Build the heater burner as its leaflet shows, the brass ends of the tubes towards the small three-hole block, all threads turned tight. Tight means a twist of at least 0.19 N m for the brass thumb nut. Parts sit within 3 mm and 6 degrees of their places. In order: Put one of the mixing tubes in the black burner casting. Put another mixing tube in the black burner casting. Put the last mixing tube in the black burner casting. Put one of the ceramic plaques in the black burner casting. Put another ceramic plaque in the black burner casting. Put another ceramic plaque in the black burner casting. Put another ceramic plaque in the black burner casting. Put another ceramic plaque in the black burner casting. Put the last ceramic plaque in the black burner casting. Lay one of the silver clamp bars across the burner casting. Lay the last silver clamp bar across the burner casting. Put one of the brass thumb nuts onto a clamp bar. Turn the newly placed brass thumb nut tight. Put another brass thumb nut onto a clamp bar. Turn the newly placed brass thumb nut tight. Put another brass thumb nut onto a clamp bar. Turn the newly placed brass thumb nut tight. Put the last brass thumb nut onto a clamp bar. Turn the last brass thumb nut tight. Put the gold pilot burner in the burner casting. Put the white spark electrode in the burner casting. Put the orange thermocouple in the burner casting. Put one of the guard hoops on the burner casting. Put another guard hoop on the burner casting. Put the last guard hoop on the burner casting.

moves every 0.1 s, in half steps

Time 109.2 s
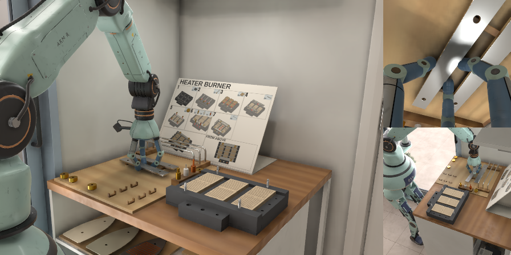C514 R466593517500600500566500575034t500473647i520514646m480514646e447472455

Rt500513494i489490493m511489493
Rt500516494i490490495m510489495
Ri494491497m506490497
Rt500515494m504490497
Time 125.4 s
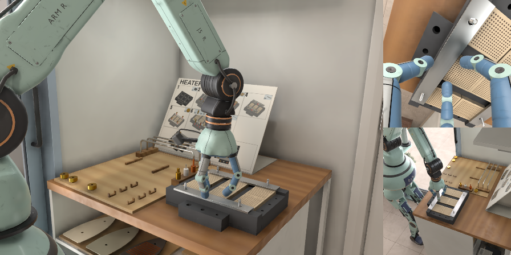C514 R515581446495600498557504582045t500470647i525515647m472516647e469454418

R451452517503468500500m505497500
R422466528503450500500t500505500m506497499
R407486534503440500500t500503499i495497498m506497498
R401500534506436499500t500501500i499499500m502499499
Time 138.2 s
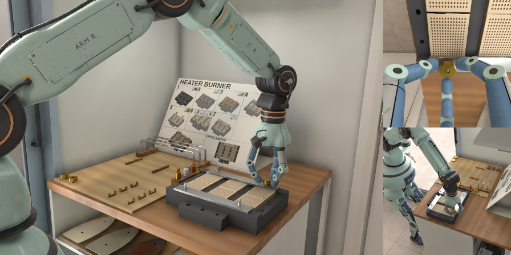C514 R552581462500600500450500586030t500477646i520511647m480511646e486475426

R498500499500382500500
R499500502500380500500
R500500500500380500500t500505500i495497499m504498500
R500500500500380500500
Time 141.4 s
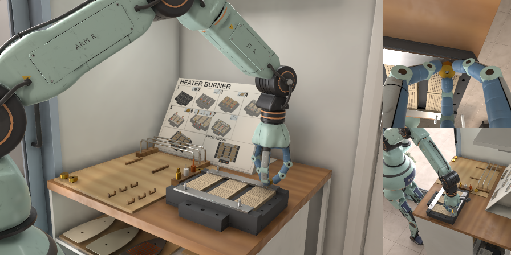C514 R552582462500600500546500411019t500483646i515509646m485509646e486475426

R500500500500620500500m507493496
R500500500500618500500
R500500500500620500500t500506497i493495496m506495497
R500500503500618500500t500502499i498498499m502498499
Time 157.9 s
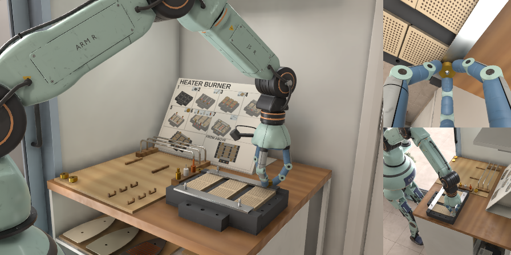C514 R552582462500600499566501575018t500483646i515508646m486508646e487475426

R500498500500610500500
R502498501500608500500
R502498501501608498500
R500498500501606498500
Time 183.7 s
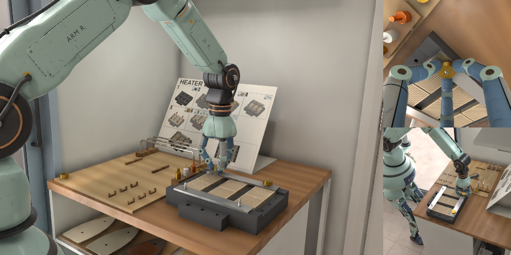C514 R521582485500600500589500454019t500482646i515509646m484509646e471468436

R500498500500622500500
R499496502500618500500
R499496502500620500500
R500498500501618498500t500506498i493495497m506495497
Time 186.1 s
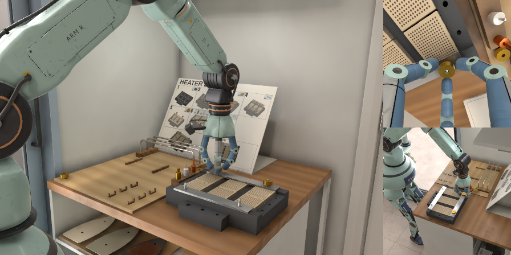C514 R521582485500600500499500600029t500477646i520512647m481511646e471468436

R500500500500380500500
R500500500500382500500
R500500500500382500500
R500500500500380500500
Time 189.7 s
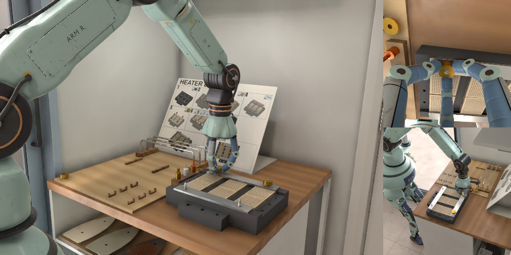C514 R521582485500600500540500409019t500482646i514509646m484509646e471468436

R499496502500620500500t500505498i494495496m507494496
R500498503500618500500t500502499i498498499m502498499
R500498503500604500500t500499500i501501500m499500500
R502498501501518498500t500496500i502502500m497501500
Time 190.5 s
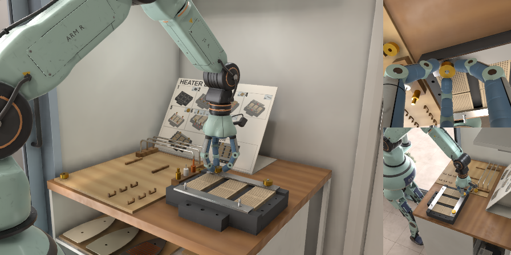C514 R522582485500600500524500403026t500479646i517511646m481510646e471468436

R500500500500380500500t500499500
R500500500500380500500i502500500
R500500500500382500500t500499501i502500500
R500500500500382500500t500499501
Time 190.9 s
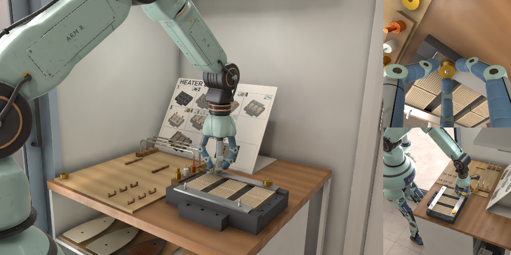C514 R521582485500600500591500458028t500478646i519512647m481511646e471468436

R500500500500382500500i501500500m499501501
R500500500500380500500
R500500500500382500500
R500500500500380500500
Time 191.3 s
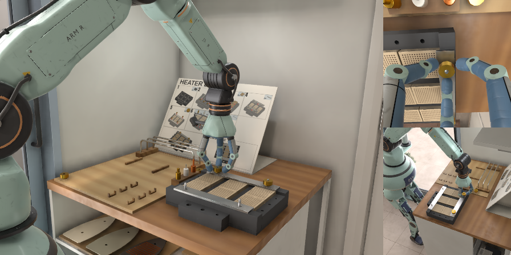C514 R521582485500600500589500545030t500477647i520512647m480512647e471468436

R500500500500382500500
R500500500500382500500
R500500500500382500500
R500500500500382500500
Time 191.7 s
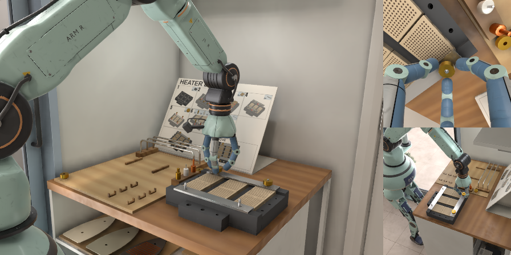C514 R521582485500600500521500598030t500477647i520512647m480512647e471468436

R500500500500382500500
R500500500500382500500
R500500500500382500500
R500500500500380500500
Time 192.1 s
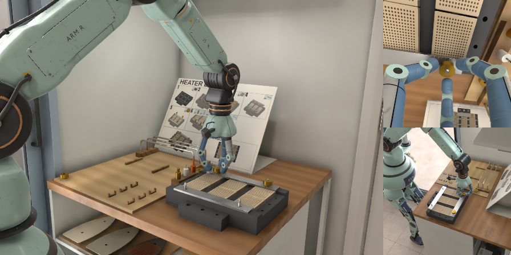C514 R521582485500600500437500577030t500477647i520512647m480512647e471468436

R500500500501382498500
R500500500501382498500
R500500500500382500500t500505500i496497500m505497500
R500500500500380500500
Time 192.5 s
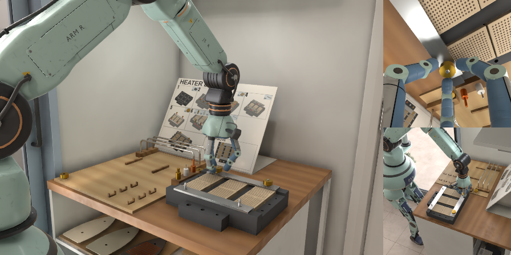C514 R521582485500600500400500500029t500478647i519511647m480511647e471468436

R500500500500388500500t500505500m505497500
R500500500500432500500t500502500i498499500m502499499
R500500500501476498500t500503498i496497497m505497497
Rt500506497i491495495m509495495
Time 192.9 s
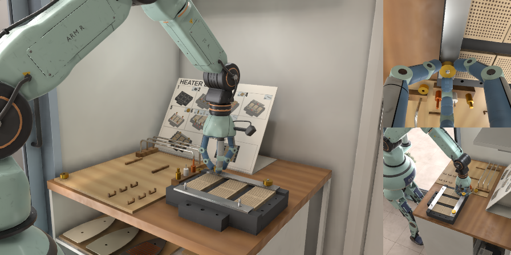C514 R521582485500600500414500448022t500482647i517510647m484509647e471468436

R500500500500500500500t500508496i489493494m511494494
hold
Rm510495495
R500498500500508500500t500509496i488492494m512494494
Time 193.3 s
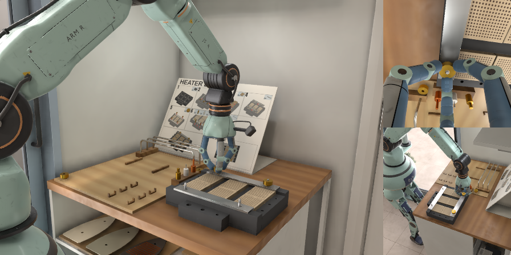C514 R521582485500600500414500448019t500483646i516509646m485509646e471468436

R500498500500548500500t500514493i483489490m518490490
R502498501500590500500i482489489m519489489
R502498501500608500500t500514493
R500498500500614500500i481489489m517488489
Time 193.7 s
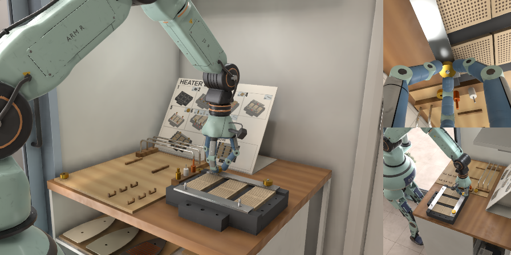C514 R521582485500600500400500501018t500483646i516509646m487510646e471468436

R500498500500616500500
R500498500499614502500i481490489m516487490
R500498500499612502500
R500498500500616500500
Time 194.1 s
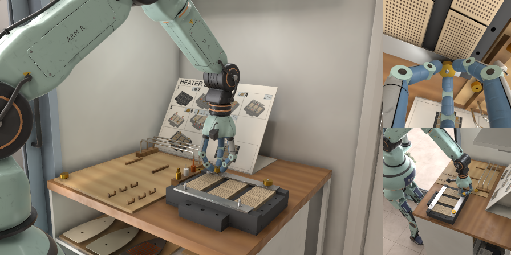C514 R521582485500600500436500577018t500483646i516508646m486509646e471468436

R500498500500616500500
R500498500500614500500
R500498500500612500500
R500498500500614500500
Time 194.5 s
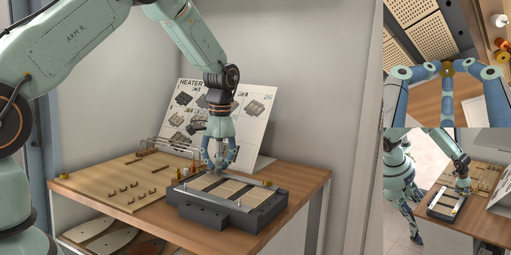C514 R521582485500600500516500599018t500483646i516508646m486509646e471468436

R500498500500616500500
R500498500500616500500
R499498502500614500500
R499498502502614501500t500515492m515487489
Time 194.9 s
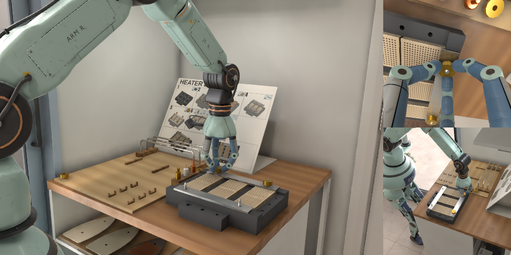C514 R521582485500600500585500552018t500483646i515508646m486509646e471468436

R500498500502616501500
R502498501500610500500
R500498503500592500500
R499496502500570500500
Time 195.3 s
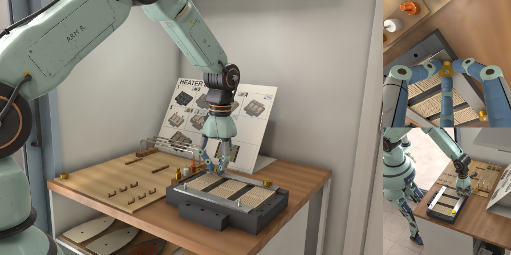C514 R521582485500600500597500476018t500483646i515508645m485508646e471468436

R499496502500562500500
R500498503500560500500
R500498503501560498500i481493490m514484490
R500496503501560498500
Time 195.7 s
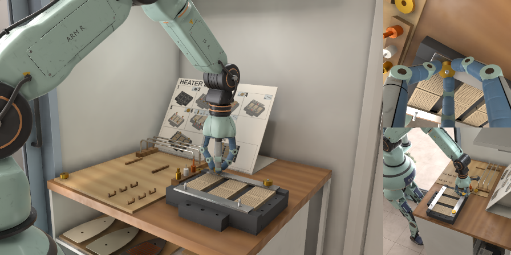C514 R521582485500600500576500435018t500483646i516506645m487511646e471468436

R500496503500560500500
R503498502500560500500i479496489m513481489
R504498501500560500500i478496489m514485490
R503498500500560500500i479498490m516484489
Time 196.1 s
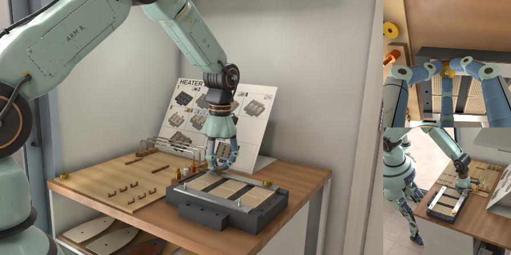C514 R522582485500600500541500409017t500484645i515504645m485509646e471468436

R500498500500560500500
R498498499500560500500i480502491m515481488
R500498500500562500500i479504491m514479488
R500500500500558500500t500510495i485500493m513485491
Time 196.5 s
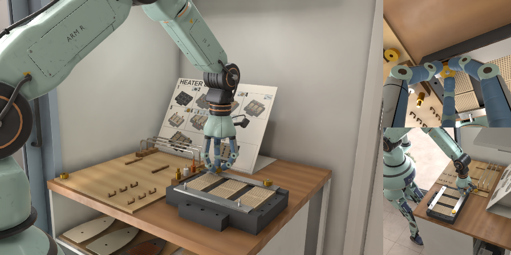C514 R522582485500600500497500400017t500485645i516501644m487513646e471468436

R498500499500534500500t500503499i495501499m504494498
R498500499500512500500t500499500i501501500m498499500
Rt500497500i502503500m495499500
Rt500496500i503504500m494500500
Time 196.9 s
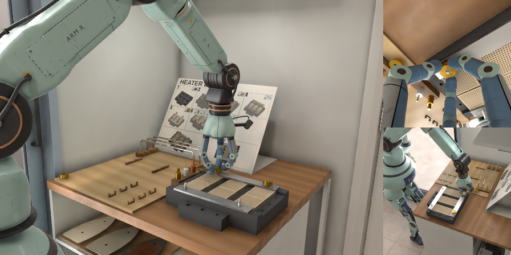C514 R521582485500600500482500402022t500482645i518500644m486515647e471468436

hold
Ri501503501
Rm499500500
Rt500499500i501504501m498499500
Rt500498501i501505501m498498500
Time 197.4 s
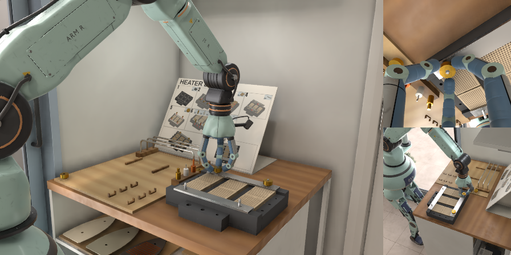C514 R521582485500600500482500402027t500479645i520505645m482515646e471468436

Rt500498501i501506501m498498500
Rt500498501i500505501
Rm499499500
R500496500500498500500t500499500
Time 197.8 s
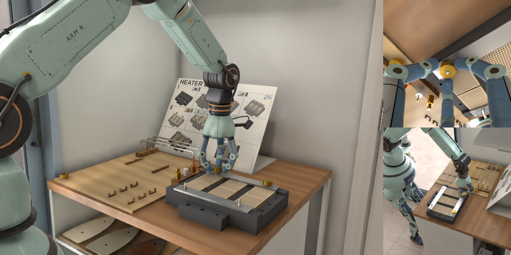C514 R521582485500600500482500402030t500477646i520511646m480513647e471468436

R489478501500488500500t500499500
R476460501500474500500t500498500i501501500m499500500
R456464504500456500500
R441482504500438500500
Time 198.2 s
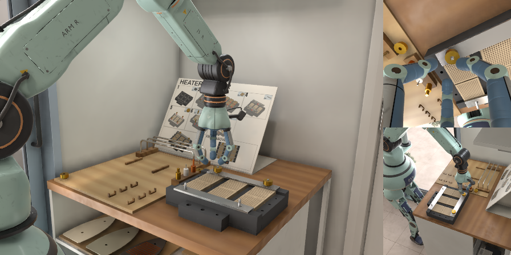C514 R516576486500600500501500400032t500475646i521512646m479512647e467463434

R432494505502428501500
R432500505502426501500
R429502505502426501500
R429502505502426501500
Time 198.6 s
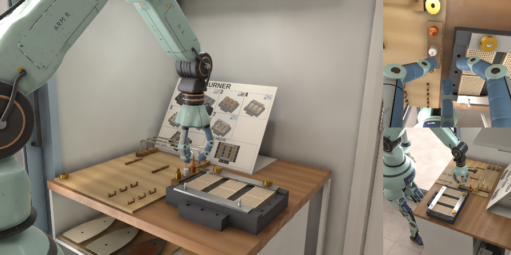C514 R501575487499600501553501416033t500475646i521512646m479512647e460458433

R431502507502426501500
R431502507502426501500
R431502507502426501500
R429504505502426501500
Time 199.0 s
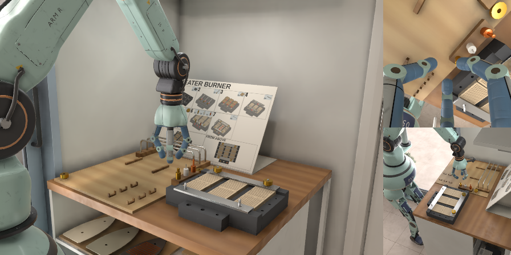C514 R486576488498600502590502457033t500475646i521512646m479512647e453454433

R431504504502426501500
R432502505502426501500
R432502505504428501500
R432502505504428501500
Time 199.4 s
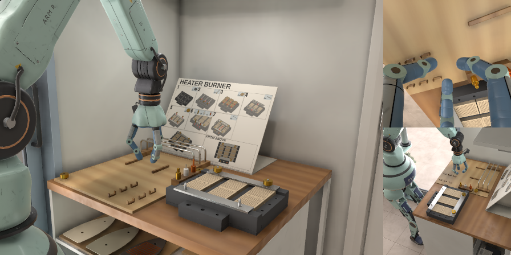C514 R471576490498600502599502512033t500475646i521512646m479512647e447451433

R432504505503426500500
R431504507503426500500
R431502507503428502500
R432502505504428501500
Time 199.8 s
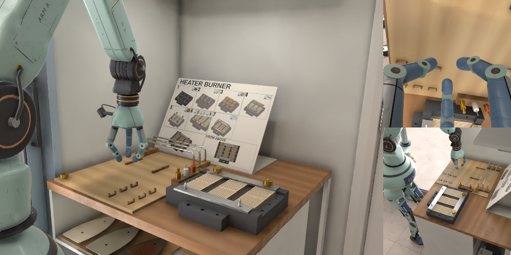C514 R455577491496600503577501563033t500475646i521512646m479512647e441450433

R432502505504426501500
R429504505503426500500
R429504505503426500500
R429504505506426499500
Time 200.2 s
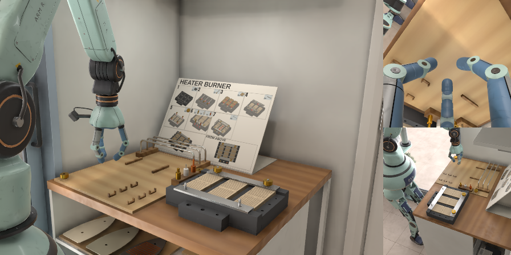C514 R440578492495600503532499595033t500475646i521512646m479512647e435449434

R429502505506426499500
R432502505504426501500
R431504507504426501500
R431504507506426499500
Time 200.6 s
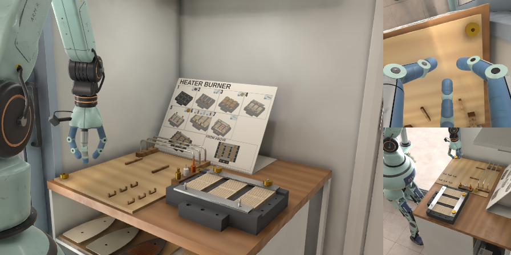C514 R425579494494600504477495597033t500475646i521512646m479512647e429449436

R435506505506430499500
R441512504504436498500
R453522504503450500500
R468530502503466500500
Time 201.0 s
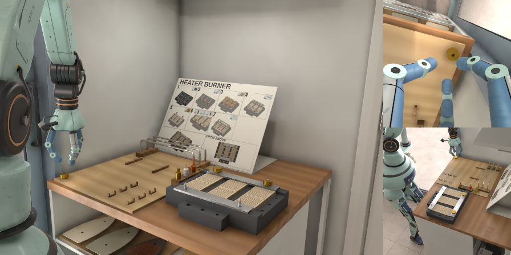C514 R412581495494600504435493575033t500475646i521512646m479512647e424451439

R486520502502484501500
hold
R500500500
hold
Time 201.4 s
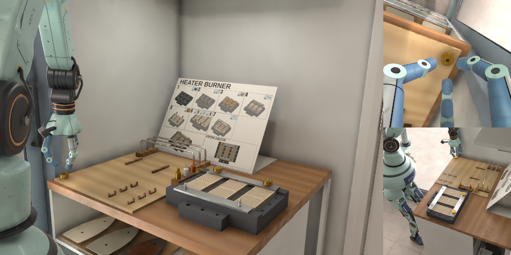C514 R410584495493600504429492570033t500475646i521512646m479512647e423452440

R500504500
R498518499
R498532499501500498500
R497536500
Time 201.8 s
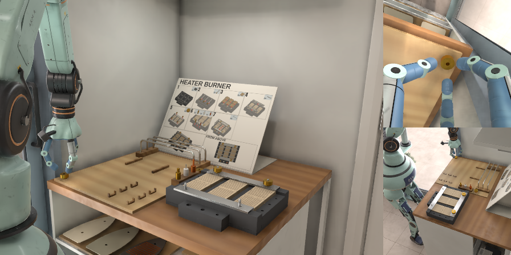C514 R410588495493600504429492570033t500475646i521512646m479512647e423454443

R497536500
R499522502
hold
hold
Rt500505500i495497500m505497500
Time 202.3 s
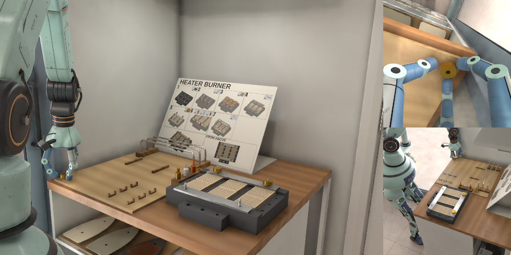C514 R410593495493600504429492570033t500475646i521512646m479512647e422457446

Rt500503500i498499500m502499500
Rt500504499i494497498m506496498
Rt500505500i496498500m504497500
hold
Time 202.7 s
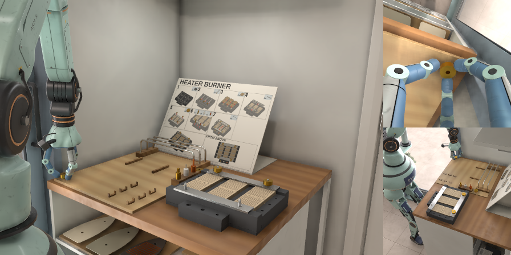C514 R410593495493600504429492570023t500480646i517510646m483509646e422457446

Ri502501501m498501501
Rt500500499i498499499m502499499
Rt500503498i494497497m506497497
Rt500507497i490494495m511494495
Rt500508497i489494495m511494495
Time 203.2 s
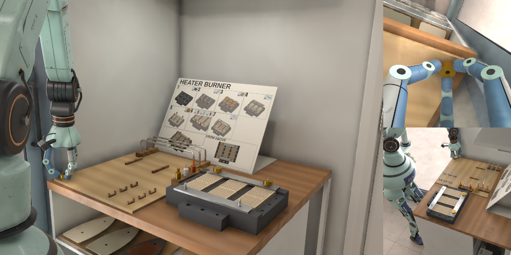C514 R410593495493600504430492570020t500482646i516509646m484509646e422457446

hold
hold
R513478493500498500500i491495496
R531456484500494500500
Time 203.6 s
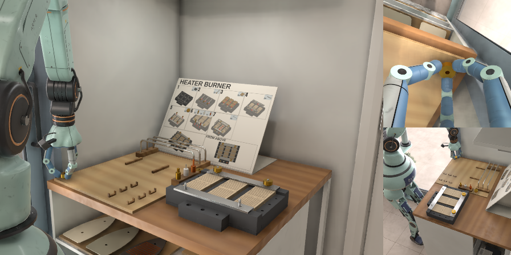C514 R411591495494600504429492570019t500483646i516508646m485509646e423456445

R556456471500488500500
R578468460500484500500
R590478454498482499500
R594486452498482499500
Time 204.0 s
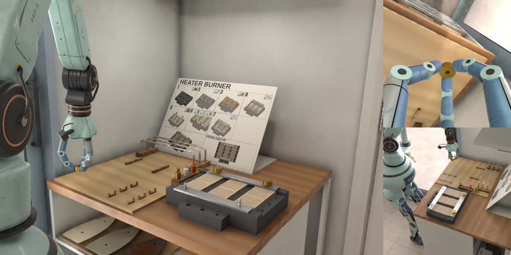C514 R426583487493600504422492562019t500483646i516508646m485509646e430449435

R595490451498480499500
R595490451500480497500
R595488451500480497500
R597488452498480499500
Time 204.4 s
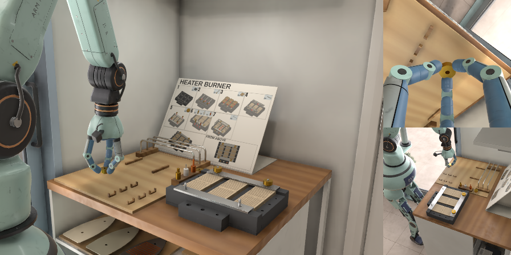C514 R447581476493600503414492550019t500483646i516508646m485509646e438446427

R597490452498480499500i490496496m509493495
R597490452500480497500
R597490449500480497500
R595490451498480499500
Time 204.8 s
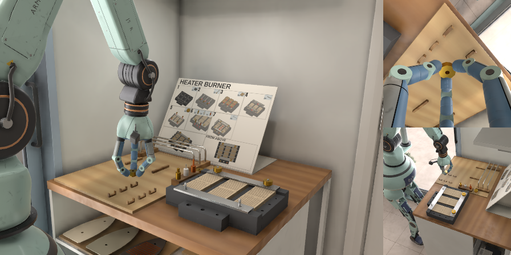C514 R468578465492600502407492536019t500483646i515509646m484508646e446444421

R597490452498480499500
R600490451498480499500
R598490450500480497500
R595490451498480496500
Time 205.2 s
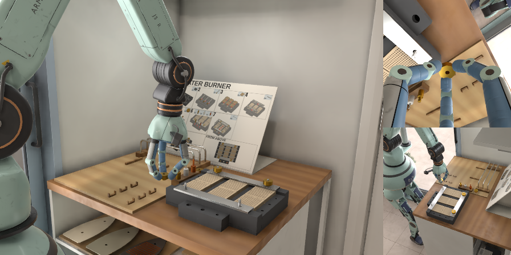C514 R488576454492600501403492522019t500483646i515509646m484508646e453445417

R597490452497480498500
R597490452498480499500
R597490452498480499500
R597490452498480499500
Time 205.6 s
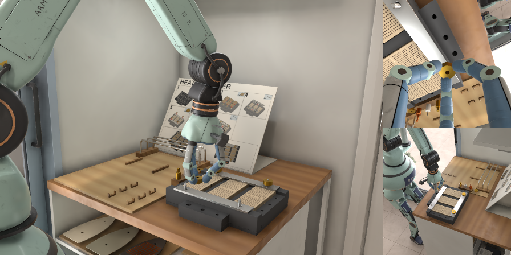C514 R509574443492600500401492507019t500483646i515509646m484508646e462448413

R593496454498482499500t500508496i492495495m510495495
R585502457498482499500
R565514467498486499500
R543524478500492500500
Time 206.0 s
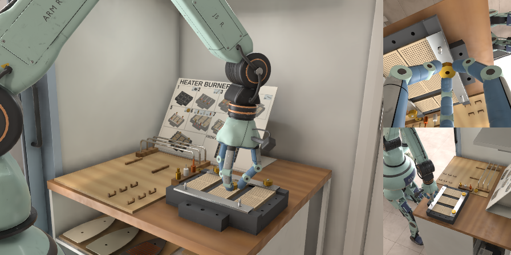C514 R527574434492600498401492494019t500483646i516508646m484508646e472453411

R520518491
R507506498
R500500500500500497500
hold
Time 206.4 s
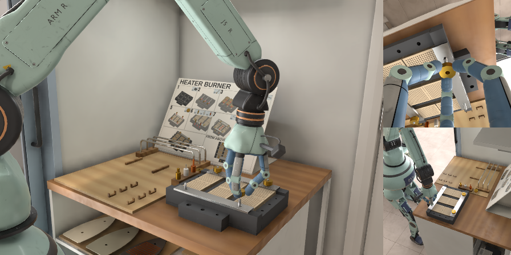C514 R530576432492600498401492493019t500483645i516508645m484508646e474455411

hold
R500502500502500501500
R503506500502502501500
R503508500502502501500
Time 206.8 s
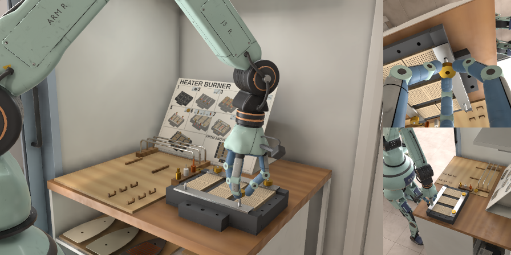C514 R530577432492600499401492493019t500483645i516508645m484508646e475455411

R500508500
R498510499
R498512499
R500508500
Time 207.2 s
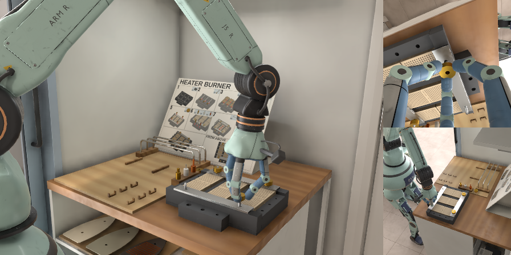C514 R530579432492600499401492493019t500483645i516508645m484508646e476456412

hold
hold
R500508500
R500516500500508500500i492496497m509493495
